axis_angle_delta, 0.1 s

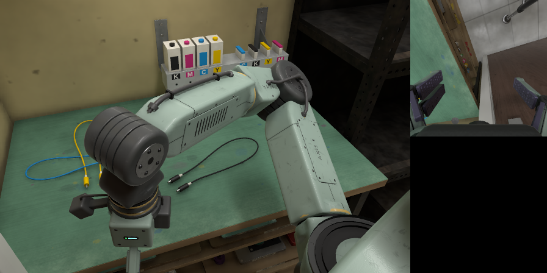R 473 177 150, 10 1 -100, -79 61 -7, 120. Base. Camera 183 272 628, 61 -47 -63, -61 -79 0

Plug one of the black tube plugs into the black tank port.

position: 0.0 0.0 0.0; gripper: 12.0
base: 0.6 -0.6 0.0
